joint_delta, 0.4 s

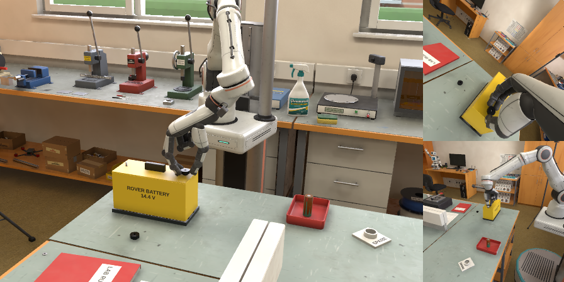R joints -35 30 91 -62 87 95, 601 219 157, -1 1 -100, 34 -94 -1, 21, tips 21 45 175, 34 88 177, 9 88 176, -14 61 80, -32 59 72. Torso joints 525. Base. Camera 1650 928 686, -81 -48 -33, -52 85 2

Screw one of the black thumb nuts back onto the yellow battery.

R532358713490101362499t500500500i500500500m500499500r499500500l500500500 B500500500
